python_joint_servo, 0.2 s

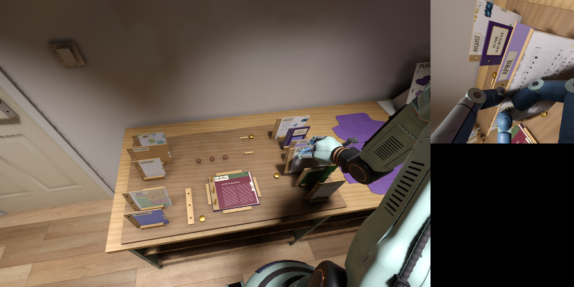R joints 41 32 133 -56 -48 -150, 455 -215 170, 79 9 -60, -61 20 -77, 22, tips 0 17 130, 16 12 107, -16 12 107. Torso joints 319. Base. Head -9 52. Camera 43 197 765, 61 -9 -78, -15 -99 0
arm.servo_j([0.722, 0.553, 2.327, -0.983, -0.833, -2.621])
arm.gripper.move(0.022)
arm.move_thumb(0.000, 0.017, 0.130)
arm.move_index(0.016, 0.012, 0.107)
arm.move_middle(-0.016, 0.012, 0.107)
torso.move(0.319)
base.move(0.000, 0.000, 0.000)
head.move(-0.149, 0.900)

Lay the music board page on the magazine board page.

arm.servo_j([0.524, 0.459, 2.374, -0.745, -0.604, -2.667])
arm.gripper.move(0.030)
arm.move_thumb(0.000, 0.031, 0.111)
arm.move_index(0.017, 0.009, 0.108)
arm.move_middle(-0.016, 0.009, 0.109)
